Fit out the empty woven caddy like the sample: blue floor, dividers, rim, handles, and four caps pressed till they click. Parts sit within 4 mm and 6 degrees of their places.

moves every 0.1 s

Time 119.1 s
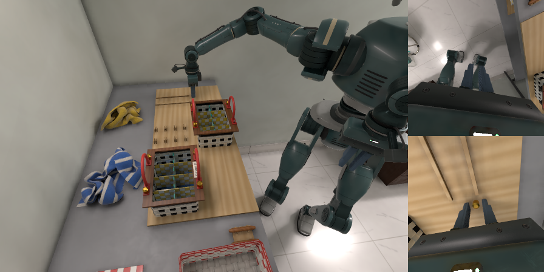C546 R488650472500600500487500599028e556563478 L597607326500600500414500551014e660554285

R500508500
hold
hold
hold
R500500500500500500472
hold
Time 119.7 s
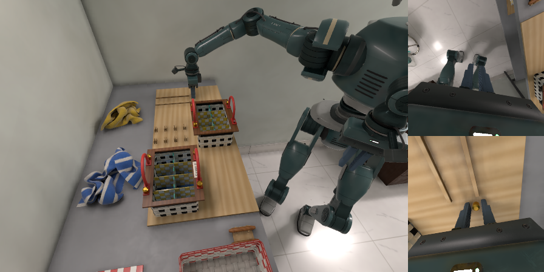C546 R488652472500600500487500599020e555564478 L597607326500600500414500551014e660554285

hold
hold
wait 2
R501495499
R502486496500502500500
R507476488500506500500
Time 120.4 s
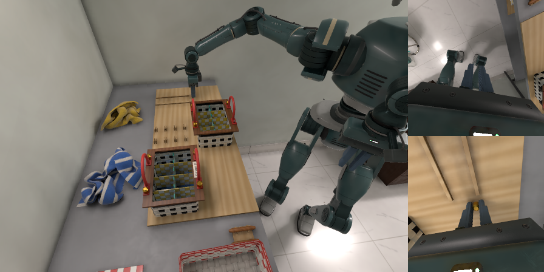C546 R488650471500600500488500599015e556563478 L597607326500600500414500551014e660554285

R513468477500511499500
R517466469500515499500
R519467464500518500500
R521469461500519500500e514486504
R521471461500519500500
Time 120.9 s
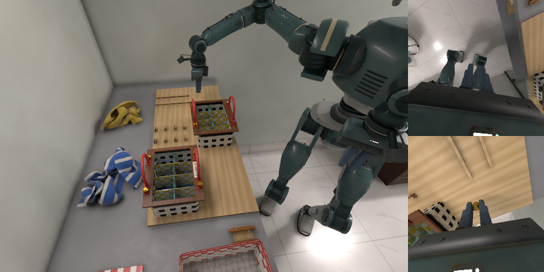C546 R496634457500600500512500599015e564553481 L597607326500600500414500551014e660553285

R521472461500520500500
R521474461500520499500
R521476461500519499500
R520478462500519500500
R520479462499520500500
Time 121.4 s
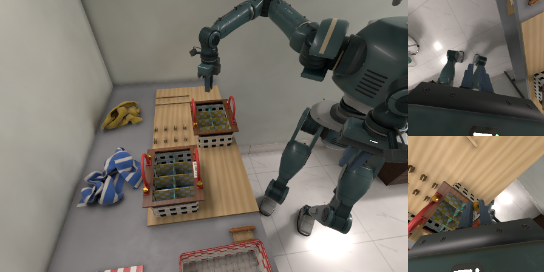C546 R509619435500600501549499587015e566546480 L597607326500600500414500551014e660553285

R521480461499520500500e495496497
R521482461500519500500e490500496
R521484461500519500500e486498493
R520486461500519500500e483498492
R521488462500519500500
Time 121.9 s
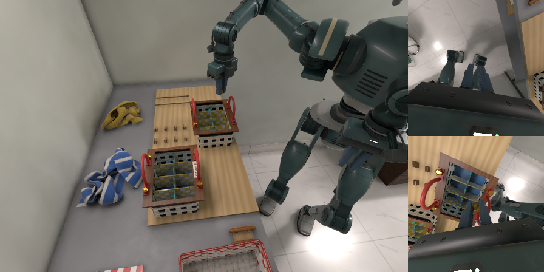C546 R520609414499600501576500565015e560545477 L597607326500600500414500551014e660554285

R521491462500520500500
R520496462499520500500
R518504466499517500500
R514512473500514500500
R510519482500509500500
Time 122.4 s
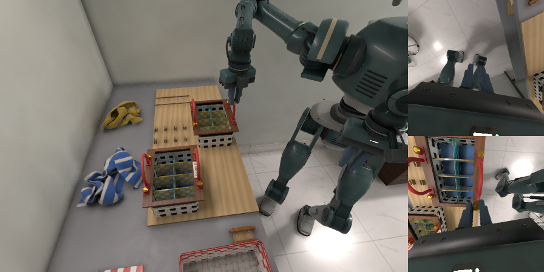C546 R530608397500600501592500540015e547546469 L597607326500600500414500551014e660554285

R505524491499505500500
R502520497
R500510499
R500502500
hold
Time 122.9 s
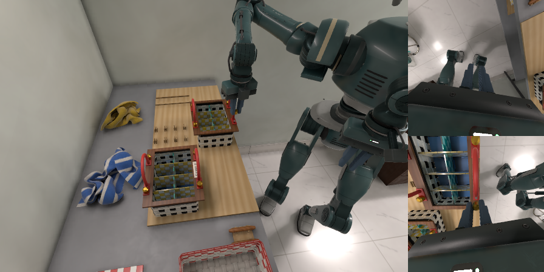C546 R532617393500600500594500533015e544547466 L597607326500600500414500551014e660554285

hold
R500511499500501500500
R500522499
R501523499
R500517500e495505496
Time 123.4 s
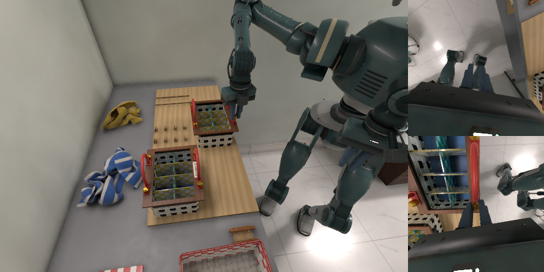C546 R532624393500600500595500533015e542547465 L597607326500600500414500551014e660554285

R500513500e496505497
R500510500e497503498
R500506500
hold
hold
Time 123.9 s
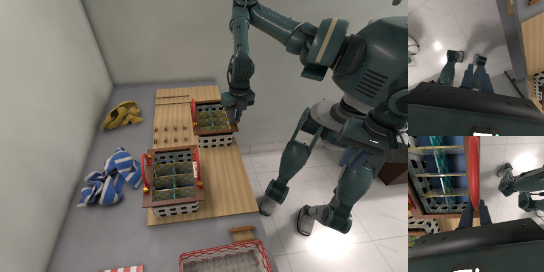C546 R532628393500600500595500533015e540549464 L597607326500600500414500551014e660553285

R500500500500500500513
hold
hold
hold
R500498500
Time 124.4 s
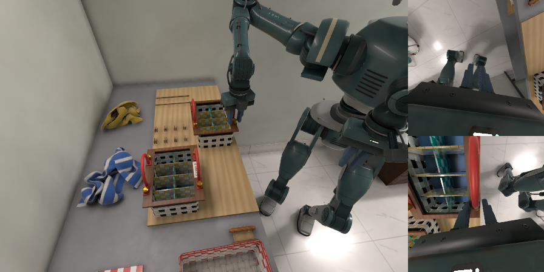C546 R532628393500600500595500533028e540549464 L597607326500600500414500551014e660553285

R500491500
R501484500
R505486501
R509492503
R509499504
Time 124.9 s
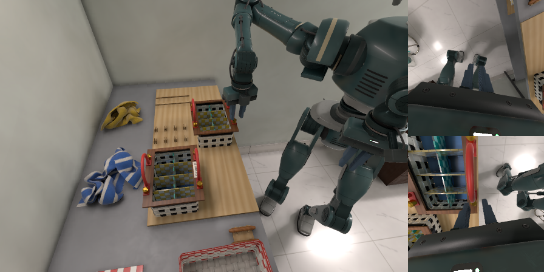C546 R534623394500600500595500533028e543547466 L597607326500600500414500551014e660553285

R508503503
R505507501
R502510501
R501511500
R501514501
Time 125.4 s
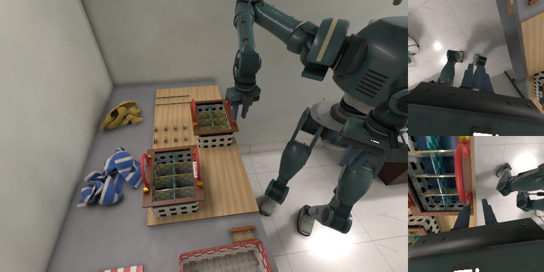C546 R536625395499600499595501533028e543547466 L597607326499600500414500551014e660553285

R500516501
R500518501
hold
hold
hold
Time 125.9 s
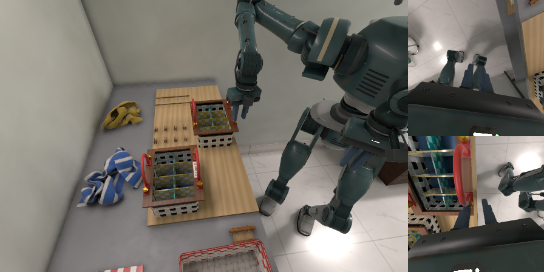C546 R536625395496600499594504532028e544546466 L597607326499600500414499551014e660553285

hold
R500504501
R500489501
R500471500e506502506
R501456500
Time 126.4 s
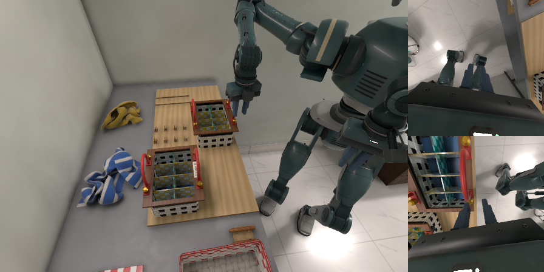C546 R536620395499600500595501532028e545547468 L596607326500600500414500551014e660554285

R500453500
R499455499
R498455499
R496457499
R497463500
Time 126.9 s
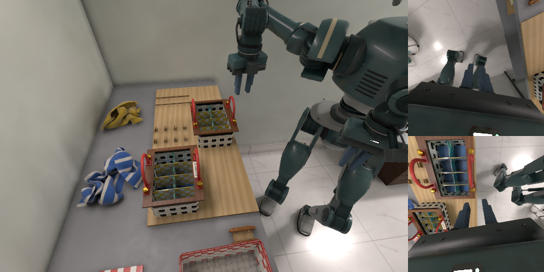C546 R535593394500600500595500533028e546547469 L597607326500600500414500551014e660553285

R498472500e498494496
R499485499e499494497
Re500496498
R500500500
hold
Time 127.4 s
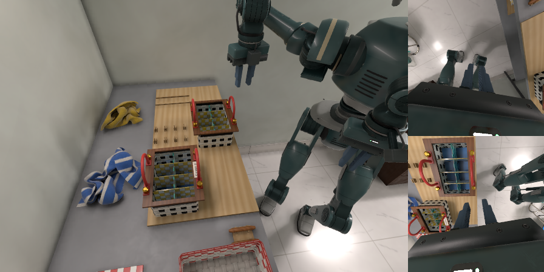C546 R535588394500600500595500533028e546545468 L597607326500600500414500551014e660554285

hold
hold
hold
R500500500
hold
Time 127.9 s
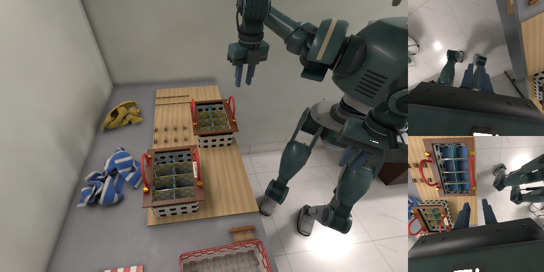C546 R535588394500600500595500533028e546545468 L597607326500600500414500551014e660554285

hold
hold
hold
hold
hold
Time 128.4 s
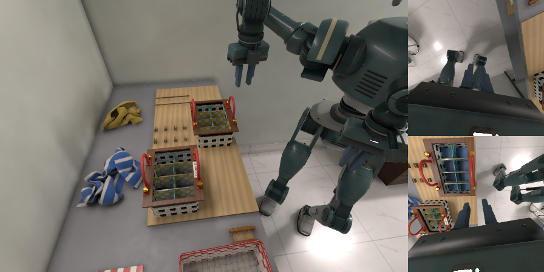C546 R535588394500600500595500533028e546545468 L597607326500600500414500551014e660554285

done
